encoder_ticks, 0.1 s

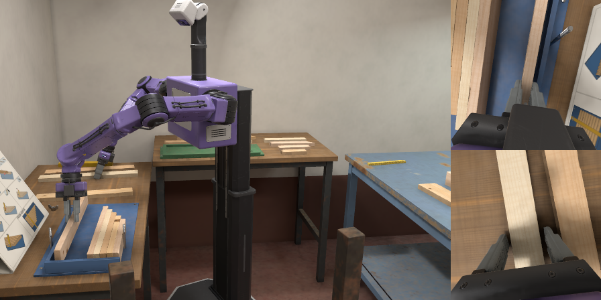R joints 47 91 95 123 28 56 55, 397 -405 838, 36 -10 -93, -27 -96 0, 66. L joints 100 15 46 68 77 77 -82, 612 192 892, 11 31 -95, 94 -35 0, 17. Torso joints 817. Base. Camera 815 1661 1530, -45 -85 -27, -88 47 1
2578,3086,3128,3452,2368,2683,2669,66,3183,2215,2572,2823,2923,2926,1118,17,817,0,0,2048

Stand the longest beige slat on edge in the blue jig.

2578,3086,3128,3452,2368,2684,2669,66,3167,2215,2571,2812,2918,2911,1122,9,817,0,0,2048
